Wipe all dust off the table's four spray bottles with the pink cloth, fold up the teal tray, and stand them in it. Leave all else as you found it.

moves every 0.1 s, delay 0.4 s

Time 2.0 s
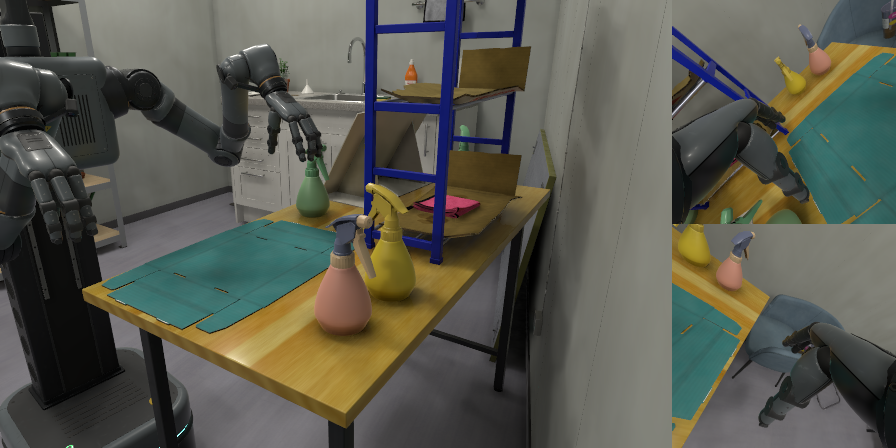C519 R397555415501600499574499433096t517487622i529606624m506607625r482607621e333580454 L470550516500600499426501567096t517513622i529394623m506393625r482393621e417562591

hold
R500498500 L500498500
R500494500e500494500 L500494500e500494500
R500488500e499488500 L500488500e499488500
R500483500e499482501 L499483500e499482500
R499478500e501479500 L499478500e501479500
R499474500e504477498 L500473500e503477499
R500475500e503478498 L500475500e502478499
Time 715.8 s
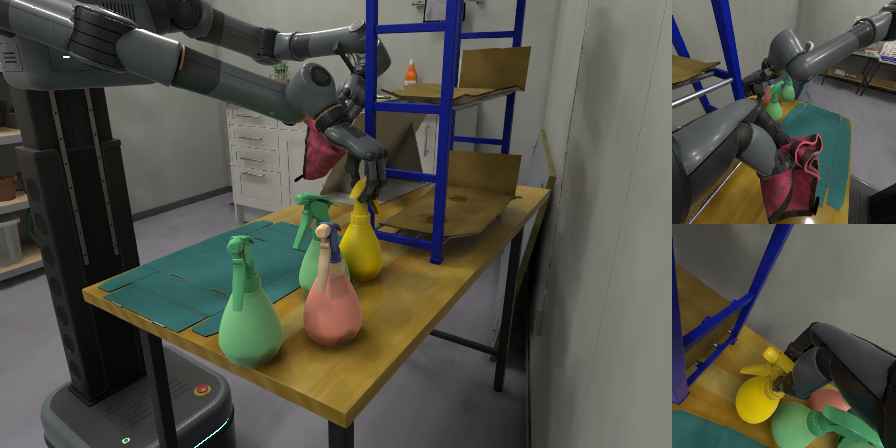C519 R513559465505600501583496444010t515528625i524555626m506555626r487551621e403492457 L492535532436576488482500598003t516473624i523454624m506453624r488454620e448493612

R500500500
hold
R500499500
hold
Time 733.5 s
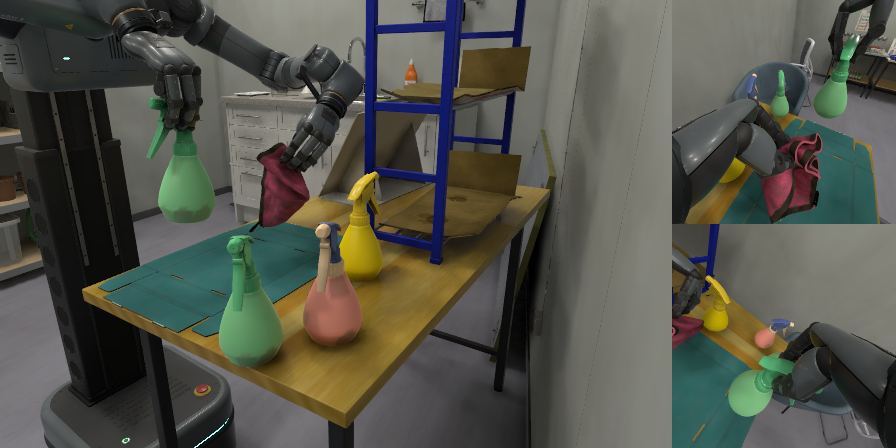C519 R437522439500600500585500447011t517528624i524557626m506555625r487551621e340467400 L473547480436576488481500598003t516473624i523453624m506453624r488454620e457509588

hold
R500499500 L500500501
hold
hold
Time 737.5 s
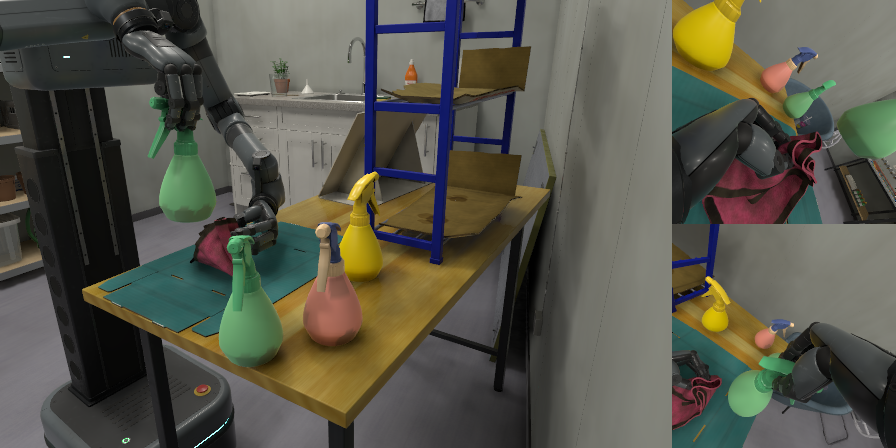C519 R437522440500600501584500446011t516528623i524557626m506555625r487552621e340497405 L447581462437511423423477560003t514472623i524452624m506451625r488455620e419538587

Re510539533
Re511536536
R500499500e512532539
Re512527537
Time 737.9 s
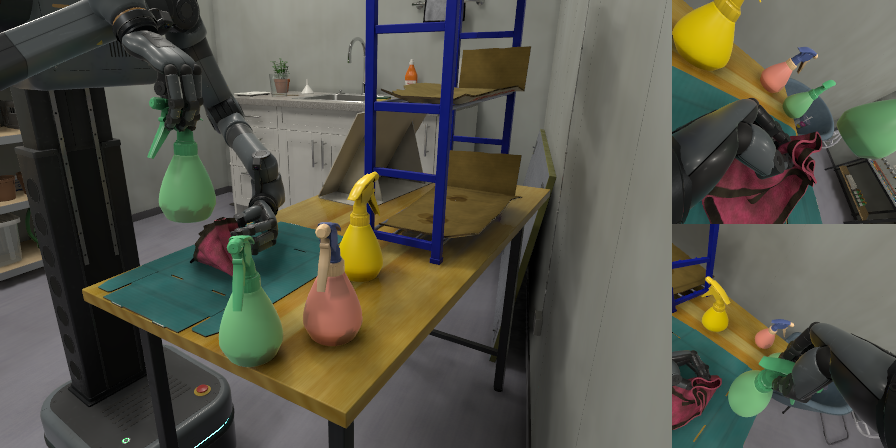C519 R437522439500600501584500446011t516528623i524557626m506555625r487552621e343516416 L447581462437511423423477560003t514472623i524452624m506451625r488455620e419538587

hold
hold
hold
hold
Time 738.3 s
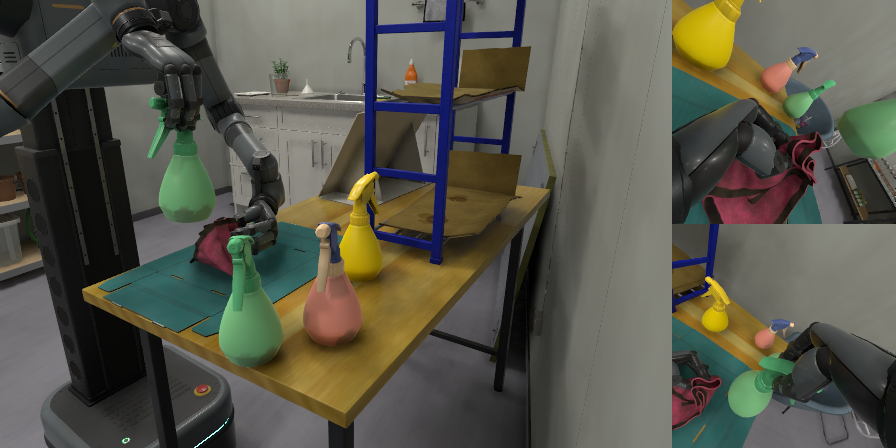C519 R437522439500600501584500446011t516528623i524557626m506555625r487552621e348530432 L447581462437511423423477560003t514472623i524452624m506451625r488455620e419538587

R499501502500491500500 L501495502
R498503503500479500500 L503490504
R496508503500467500500 L504487504
R494513504501458500500e475501496 L504486505
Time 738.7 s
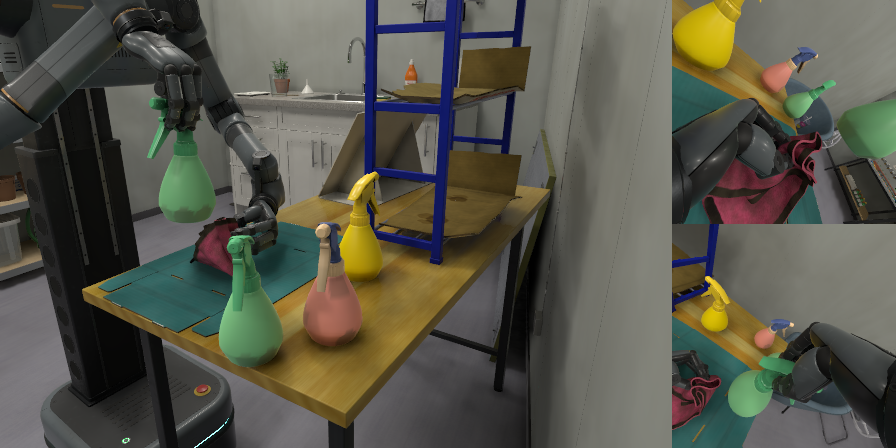C519 R437522439500600501584500446011t516528623i524557626m506555625r487552621e348531433 L447581462437511423423477560003t514472623i524452624m506451625r488455620e419538587

R494518504501454499500 L504483506
R495521505501454499500 L505481507
R496524506501454499500 L504482507
R496526506501454499500e498494491 L502485506
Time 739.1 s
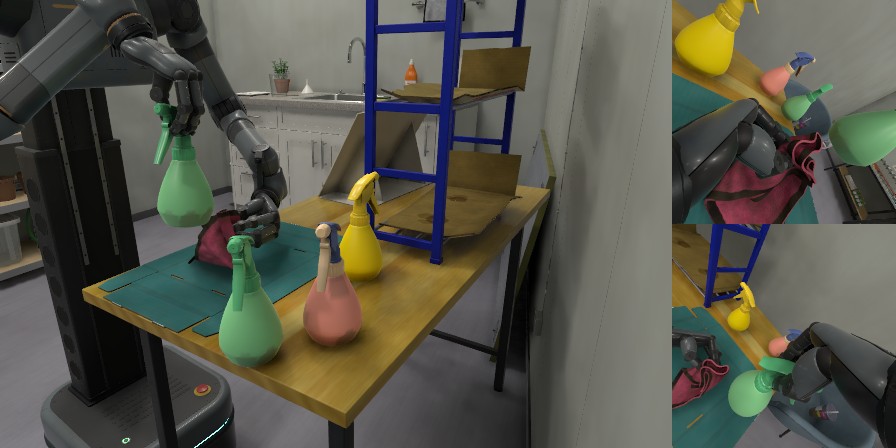C519 R436526441499600500599501489011t516528623i524557626m506555625r487552621e340531431 L449576464437511424423477560003t514472623i524452624m506451625r488455620e421536591

R495529505501453499500e505494492 L498490504
R494531506501453500500e512492492 L494495503
R494533506501454500500e517491492 L491500502
R495534507501455500500e521492493 L488504501
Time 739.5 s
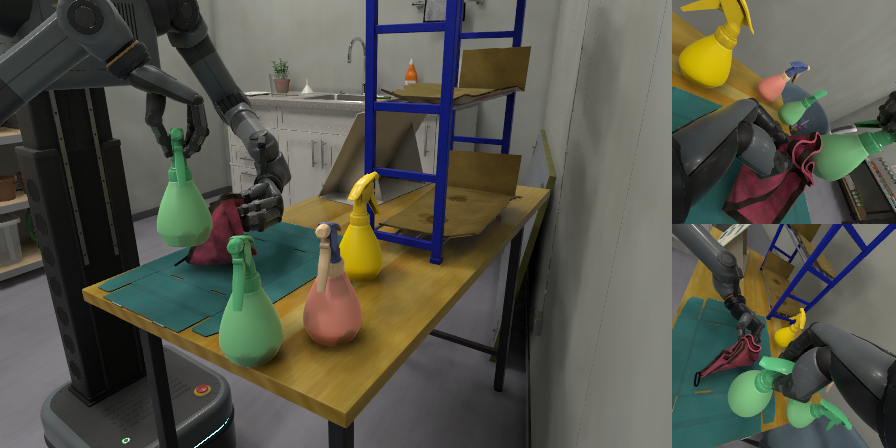C519 R434535443500600500588501548011t516528623i524557626m506555625r487552621e335529429 L450569467437511424423477560003t514472623i524452624m506451625r488455620e423533595

R496528506501463500500m500490495r500496498 L484510499
R496521504501473500500 L482515498
R496513501501486499500 L484517498
R496508498501495498500 L486518498t505479494i499512495m500507496
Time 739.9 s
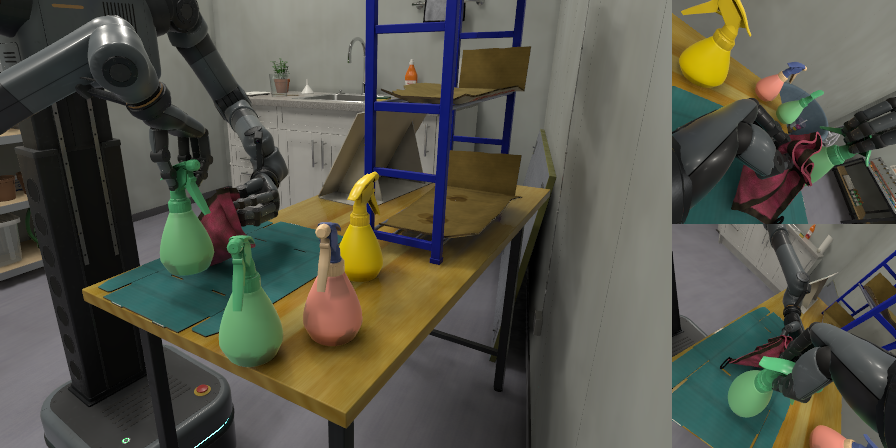C519 R431551446500600500530500596011t516528623i524557626m506555625r487552621e342525425 L447568468437511424423477560003t514472623i524452624m506451625r488455620e423532598

R492504492504500496500 L489519499t505476492i499514494m500508495r500501500
R488501487507501493500 L491519499t506472490i499515493m500509495
R483500482511501489500 L495517499t506474491
R478501477514500487500 L497515500t505477493i499512495m500508496
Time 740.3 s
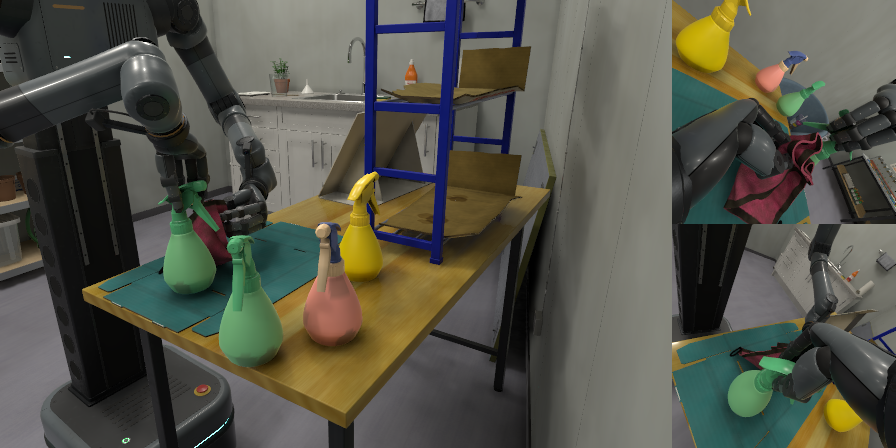C519 R430558446501600502504498600011t516528623i524556626m506555625r487552621e345524424 L440575467437511423423477560003t514472623i523453624m506451625r488455620e417535596

R475503474516500485500 L499514500t505481494i499510495m500507496r500499500
R475506473517501485500 L499512499t505483495i499509496m500506497
R479508477514501487500 L496508495
R483509482511500490500 L491504489
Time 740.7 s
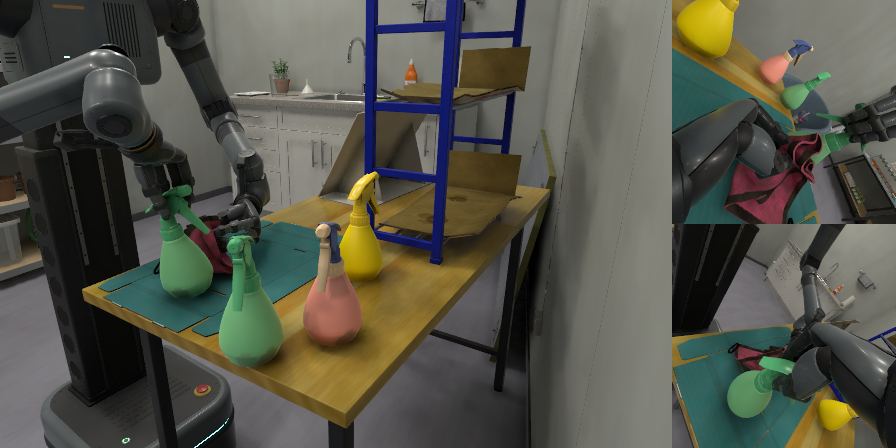C519 R424558439515597517503482598011t516528623i524556626m506555625r487552621e333526425 L438583466437511423423477560003t514471623i523453624m506452625r488456620e413538592

R489509489508500494500 L489502487
R494507494505500497500 L489502486e503502493
R498505498 L489502486
L490502487
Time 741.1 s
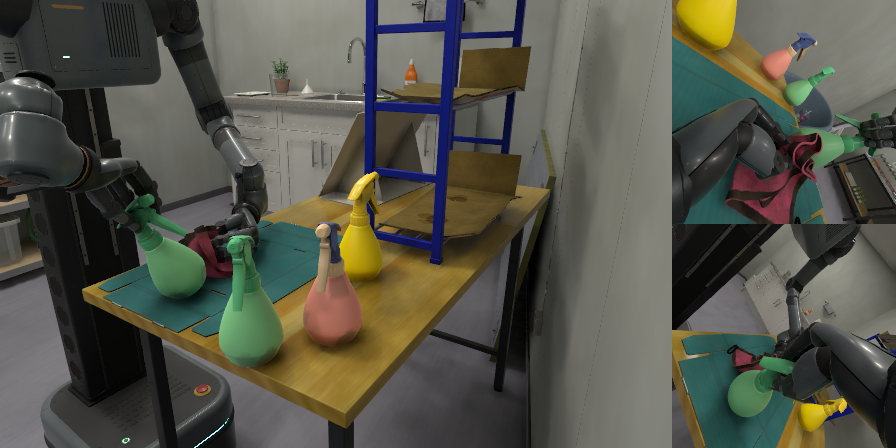C519 R415560430534587537498462592011t516528623i524556626m506555625r487552621e324528428 L436586464437511423423477560003t514472623i523454623m506452625r488455620e411539589

L491502489
L493501492
Rt506537484r500497499 L496500496
hold
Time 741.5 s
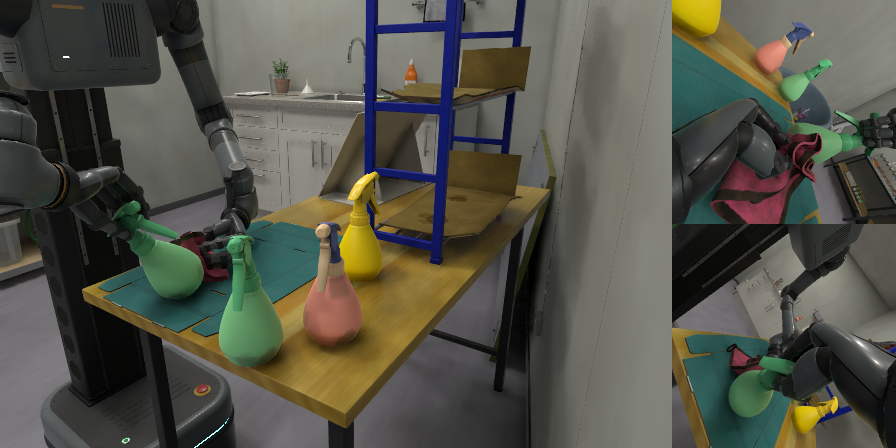C519 R414561428537583541496458590011t516528623i524556626m506555625r487552621e323528428 L431587458437511423423477560003t514472623i523454623m506452625r488455620e412540585

hold
hold
hold
hold
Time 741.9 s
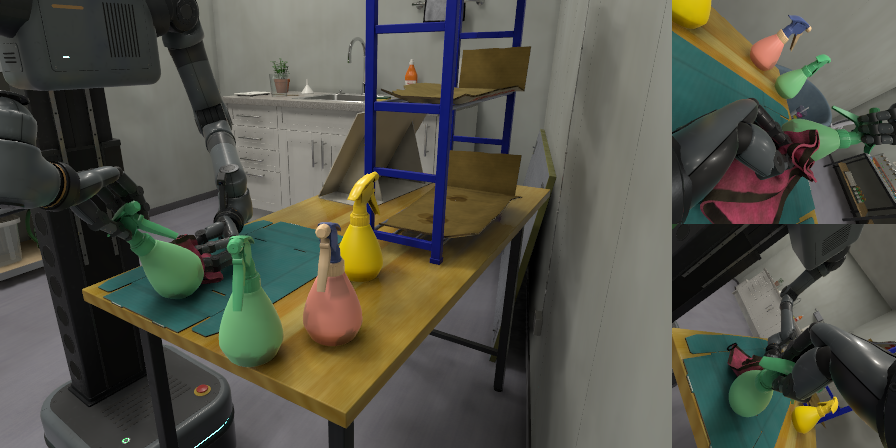C519 R414561428537583541496458591011t516528623i524556626m506555625r487552621e323528428 L429587456437511423423477560003t514472623i523454623m506452625r488455620e412541584

L501501499
hold
hold
L501500500
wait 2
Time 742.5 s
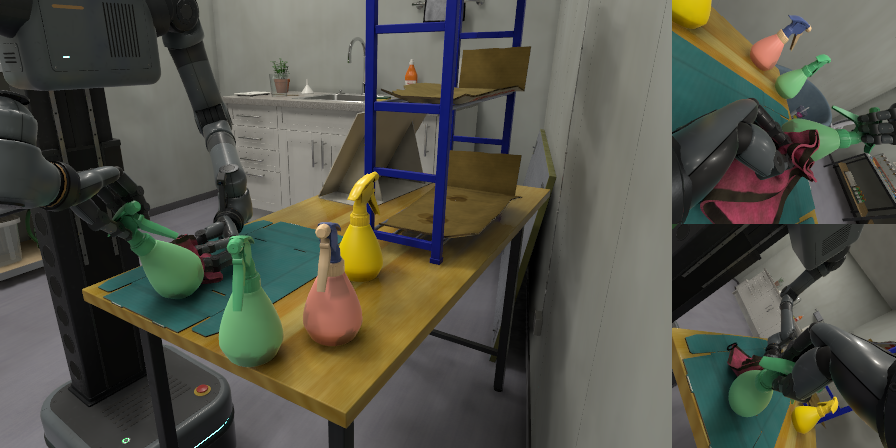C519 R414561428537583541496458591011t516528623i524557626m506555625r487552621e323528428 L429587456437511423423477560003t514472623i523454623m506452625r488455620e412541584

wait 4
L499501500500499500500
L496502500499498501500
L500501498500500500500
L510499494501507496500
R501504501 L518498490502511493500t505480495i499509496
L520499487501513493500m500506497
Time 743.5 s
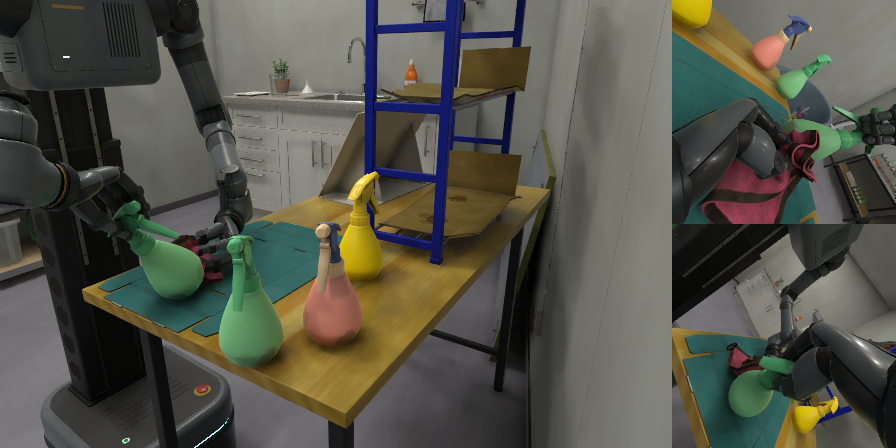C519 R414561428537583541496458591011t516528623i524557626m506555625r487552621e323528428 L429588456437511423423477559003t514472623i523454623m506452625r488455620e410541584

L517499484500513493500t505477493i499511495m500507496
L513499481499512493500t505473491i499513494r500501500
Ri498475488m500491496 L510500478497512492500t506469489i499515493m500508495
L509500477496513493500t506466487i499516492m500509495r500502499
